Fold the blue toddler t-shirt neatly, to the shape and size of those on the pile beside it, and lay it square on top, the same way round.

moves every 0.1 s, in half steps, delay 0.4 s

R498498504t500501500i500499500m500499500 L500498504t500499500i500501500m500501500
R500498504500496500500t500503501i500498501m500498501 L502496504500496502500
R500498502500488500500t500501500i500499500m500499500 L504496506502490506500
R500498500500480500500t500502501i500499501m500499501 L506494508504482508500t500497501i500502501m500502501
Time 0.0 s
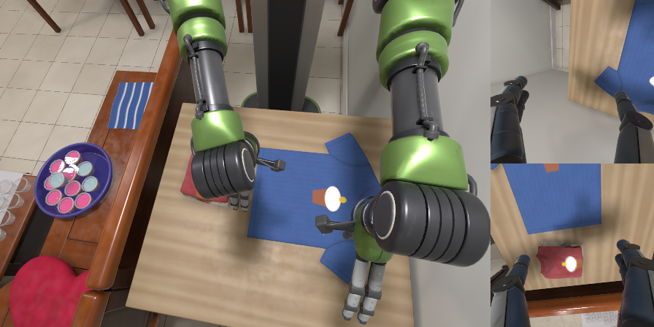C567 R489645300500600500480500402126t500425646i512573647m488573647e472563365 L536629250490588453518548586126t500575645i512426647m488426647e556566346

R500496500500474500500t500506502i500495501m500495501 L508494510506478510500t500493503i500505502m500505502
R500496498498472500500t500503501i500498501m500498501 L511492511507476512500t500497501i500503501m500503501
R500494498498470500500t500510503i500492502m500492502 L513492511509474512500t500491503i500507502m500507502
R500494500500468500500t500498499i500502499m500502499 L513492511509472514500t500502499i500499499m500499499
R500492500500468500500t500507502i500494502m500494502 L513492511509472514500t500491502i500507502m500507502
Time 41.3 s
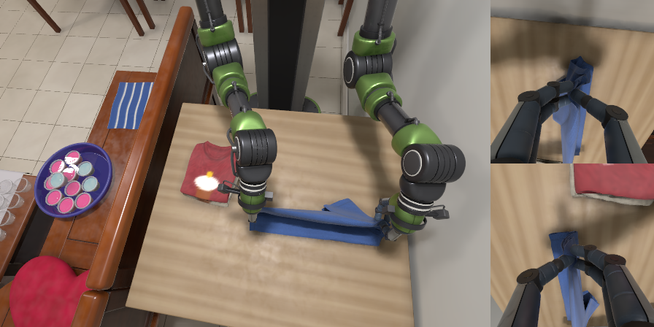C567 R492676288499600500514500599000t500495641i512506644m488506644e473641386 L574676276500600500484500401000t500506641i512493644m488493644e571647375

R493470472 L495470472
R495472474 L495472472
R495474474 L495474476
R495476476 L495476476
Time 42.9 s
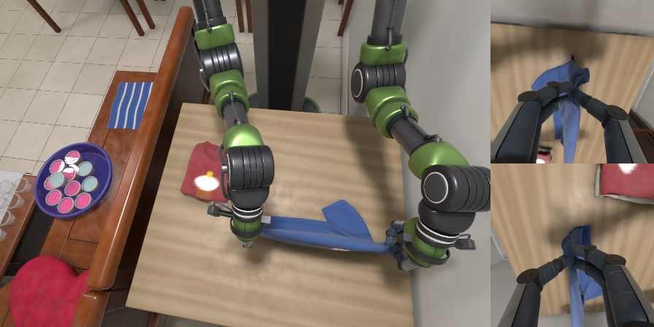C567 R490663274499600500514500599000t500495641i512506644m488506644e474632372 L572663262500600500483500401000t500506641i512493644m488493644e571639359

hold
hold
hold
hold
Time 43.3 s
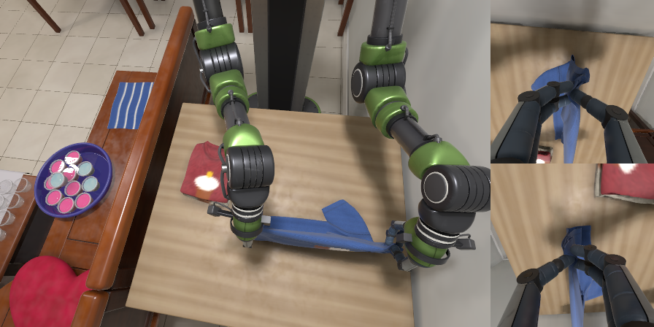C567 R490663274499600500514500599000t500495641i512506644m488506644e474632372 L572663262500600500483500401000t500506641i512493644m488493644e571639359

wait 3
R498504504496500500500 L500504504498502500500
R498508506494500500500 L500508506494500500500
R498512508492498500500 L500512506492500500500
R498512508492498500500 L498512508492500500500
R498512508492500500500 L498510508492500500500
R498512510492500500500 L500510510492500500500
R501508512492500500500 L501510514492500500500
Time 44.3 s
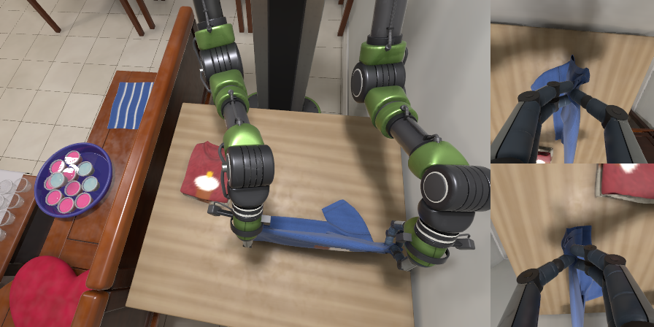C567 R490664274499600498514502599000t500495641i512506644m488506644e474633374 L572664262500600498483498401000t500506641i512493644m488493644e571640361

R501508516492500500500 L501506516492500500500
R501506520 L501506520494500500500
R501506522494500500500 L501504522494500500500
R501506524494500502500 L501506524494500500500
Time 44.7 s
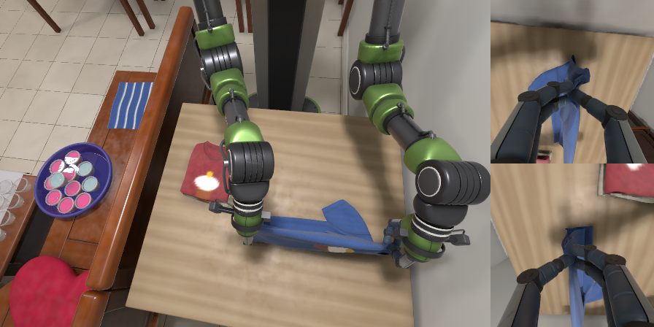C567 R490666275499600494514506599000t500495641i512506644m488506644e474636377 L572666263499600494483494402000t500506641i512493644m488493644e571643365

R501506526492500502500 L501506526494500502500
R501508526 L503506526494498502500t500481489
R501508524494500500500 L503508524494498502500
R501510522494500500500 L503510522492498500500
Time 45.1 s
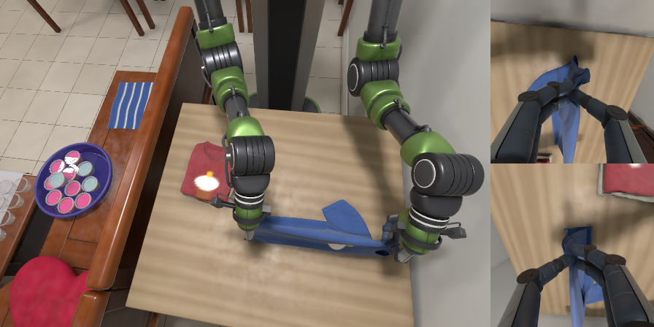C567 R491667278499600490513510599000t500495641i512506644m488506644e473638382 L572667266499600490483490402000t500506641i512493644m488493644e571645370

R501512520492500500500 L501514520492500500500
R501516520492500500500 L501514518492500500500
R501518518492500500500 L501516518494500500500
R501520518494500500500 L503518518494500500500
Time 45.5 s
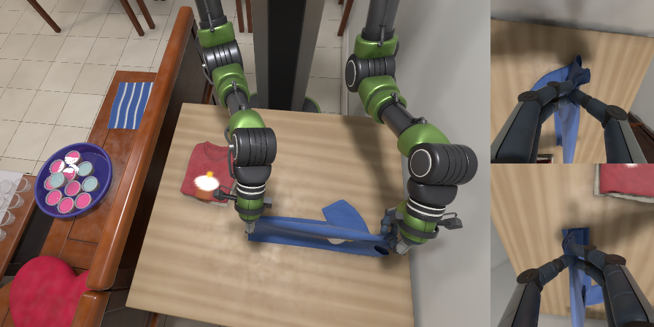C567 R491669281498599486513514598000t500495641i512506644m488506644e473641386 L573669270498599486484486402000t500505641i512493644m488493644e571647375

R501520518494500500500 L503520518494500500500
R501520518494500502500 L503520518492500500500
R501522518492500502500 L501520518492500500500
R501522516492500502500 L501522518492500502500
